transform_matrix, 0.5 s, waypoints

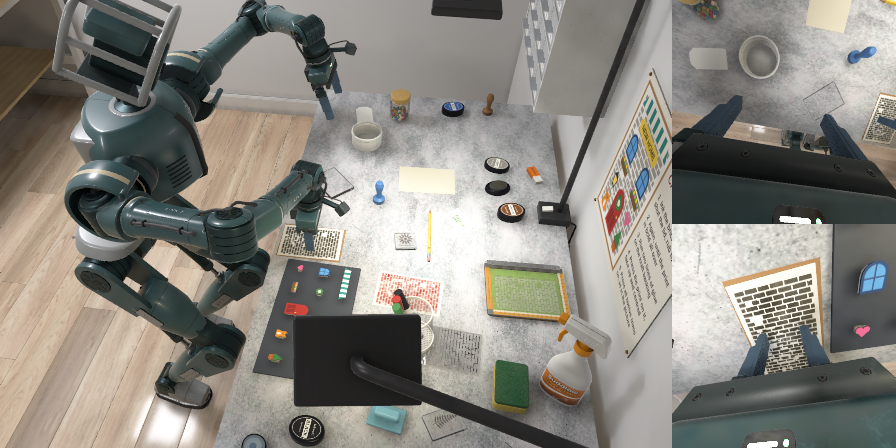R 418 -31 17, 0 0 -100, 3 -100 0, 44. L 414 312 184, 27 0 -96, 0 -100 0, 110. Base. Camera 662 -948 1086, -13 67 -73, 98 18 -2
right matrix: 0.999 0.033 -0.001 0.418 0.033 -0.999 -0.002 -0.031 -0.001 0.002 -1.000 0.017; gripper: 0.044
left matrix: 0.963 0.002 0.269 0.414 0.002 -1.000 0.001 0.312 0.269 0.000 -0.963 0.184; gripper: 0.110
base: 0.000 0.000 0.000

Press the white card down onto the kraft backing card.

right matrix: 0.999 0.032 -0.005 0.415 0.032 -0.999 -0.007 -0.031 -0.005 0.006 -1.000 0.006
left matrix: 0.963 0.002 0.269 0.414 0.002 -1.000 0.001 0.312 0.269 -0.001 -0.963 0.183
